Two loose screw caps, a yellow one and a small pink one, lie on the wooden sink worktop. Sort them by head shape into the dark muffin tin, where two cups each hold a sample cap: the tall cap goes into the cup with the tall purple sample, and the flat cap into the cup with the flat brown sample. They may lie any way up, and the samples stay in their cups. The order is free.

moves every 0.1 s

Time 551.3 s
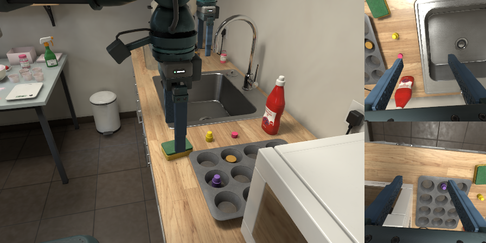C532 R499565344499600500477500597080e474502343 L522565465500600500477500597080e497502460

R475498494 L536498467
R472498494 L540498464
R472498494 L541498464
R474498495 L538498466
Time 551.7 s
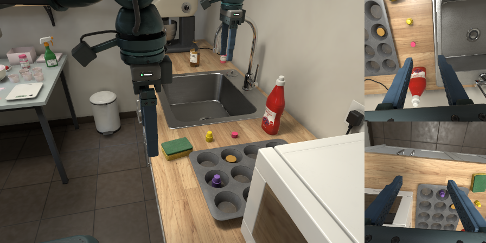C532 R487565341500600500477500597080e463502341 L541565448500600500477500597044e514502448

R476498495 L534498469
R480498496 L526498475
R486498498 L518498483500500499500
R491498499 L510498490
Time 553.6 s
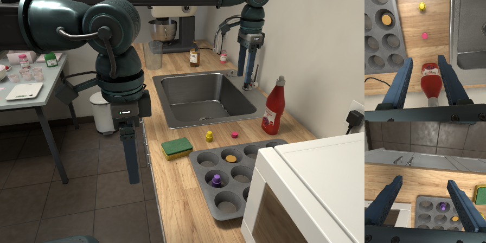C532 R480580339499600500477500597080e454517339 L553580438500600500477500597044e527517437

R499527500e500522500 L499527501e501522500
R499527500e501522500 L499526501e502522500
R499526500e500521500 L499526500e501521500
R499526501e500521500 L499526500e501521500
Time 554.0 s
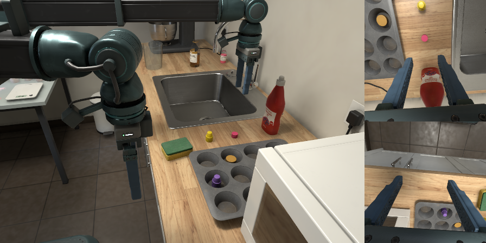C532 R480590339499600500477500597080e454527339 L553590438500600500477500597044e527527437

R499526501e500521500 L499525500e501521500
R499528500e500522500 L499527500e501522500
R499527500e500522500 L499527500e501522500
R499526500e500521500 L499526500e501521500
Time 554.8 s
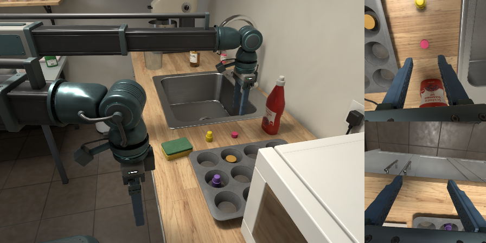C532 R479609339499600500477500597080e454547339 L553609438500600500477500597044e527547437

R499527500e501522500 L499527500e501522500
R499526501e501521500 L498526500e501521500
R499525501e501522500 L498525500e501522500
R499522500e501522500 L499521500e501522500
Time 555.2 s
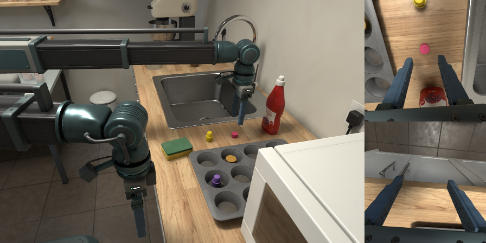C532 R479620339499600500477500597080e454557340 L553620438500600500477500597044e527557437

R499516500e501518500 L499516500e502518500
R499509500e501511500 L499508500e501511500
L499501501
hold
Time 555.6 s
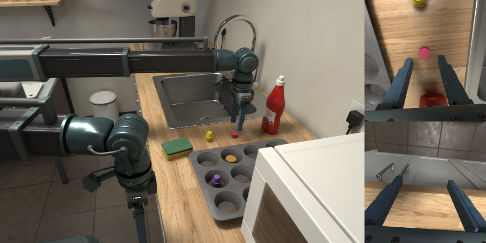C532 R479625339499600500477500597080e454562340 L553625438500600500477500597044e527562437

hold
hold
R499499500 L499499500
R499504500e501505500 L499503500e501505499
R499511500e501513500 L499511500e501513499
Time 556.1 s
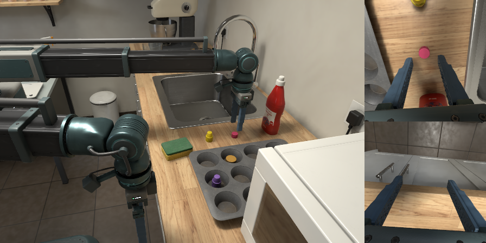C532 R479626339499600500477500597080e454563340 L553626438500600500477500597044e527563437

R499518500e501519500 L499518500e501519499
R499520500e501522500 L499520500e501522500
R499517500e501519500 L499517500e501519500
R499509501e501511500 L499509500e501511500
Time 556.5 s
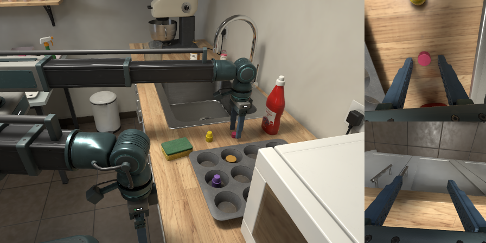C532 R479634339499600500477500597080e454571339 L553634438500600500477500597044e527571437

hold
R499498500
hold
hold
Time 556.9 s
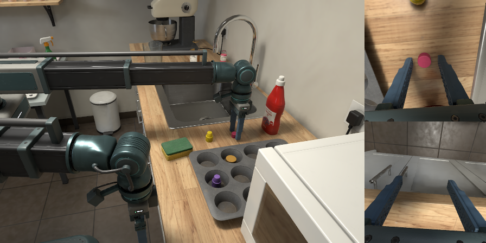C532 R479635339499600500477500597080e454572339 L553635438500600500477500597044e527572437

L499498500500500500476
hold
hold
hold
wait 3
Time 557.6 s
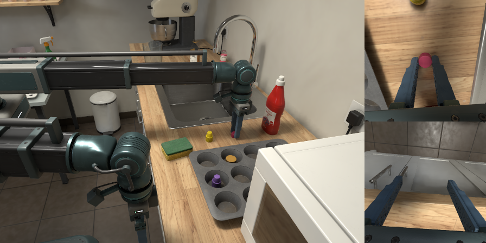C532 R479635339499600500477500597080e454572339 L553635438500600500477500597023e527572437

L499498501500500500495
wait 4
R499498500 L499497500
R499493500e500494500 L499492500e501494499
R499484500e500486500 L499484500e501486499
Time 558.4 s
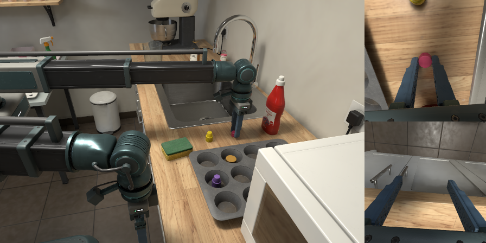C532 R479634339499600500477500597080e454571339 L553635438500600500477500597023e527571437

R499477501e500480500 L499477500e501480499
R499475501e500478500 L499474500e501478500
R499478500e500480500 L499477500e501480500
R499485500e500487500 L499485500e501487500
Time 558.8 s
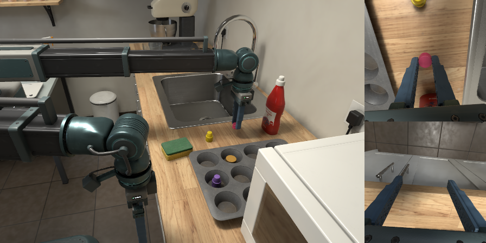C532 R479624339499600500477500597080e454562340 L553624438500600500477500597023e527562437

hold
hold
L496499488
L492498475
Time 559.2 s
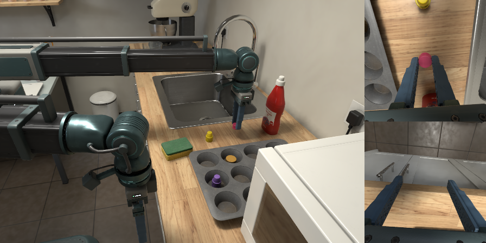C532 R479624339499600500477500597080e454561340 L552624436500600500477500597023e527561436

L489497464
L488497460
L487498457
L487498457
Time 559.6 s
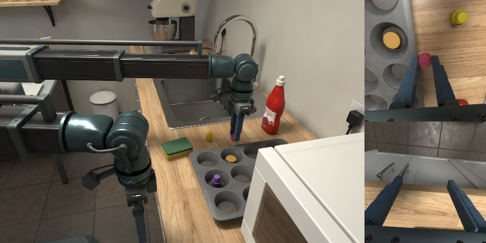C532 R479624339499600500477500597080e454561340 L547624417500600500477500597023e522561420

L487498460
L489498465
L492498474
L494498483
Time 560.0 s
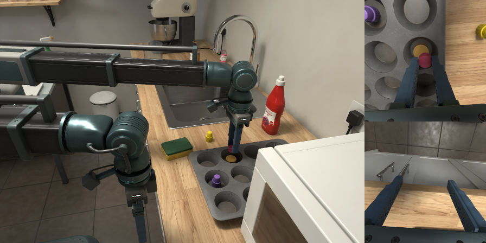C532 R479624339499600500477500597080e454561340 L543624403500600500477500597023e518561407

L496498491
hold
hold
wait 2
R499499500 L499499501
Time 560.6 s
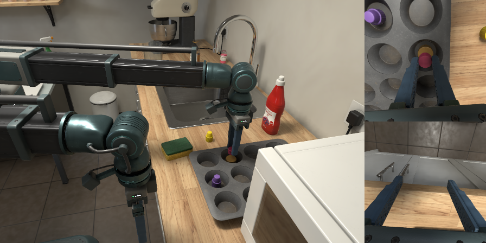C532 R479624339499600500477500597080e454561340 L543624402500600500477500597023e517561405

R499504500e500505500 L499503501e501505500
R499510501e500512500 L499510501e501512500
R499515501e500516500 L499514500e501516500
R499513500e500514500 L499513500e501514500
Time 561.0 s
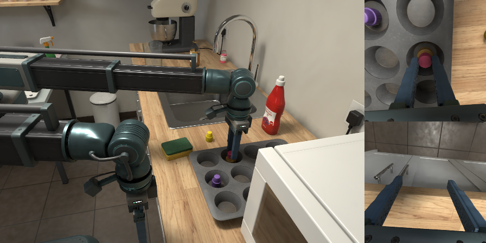C532 R479629339499600500477500597080e454565340 L543629402500600500477500597023e517565405

R499506500
hold
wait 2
L499498500500500500510
L499498500500500500505
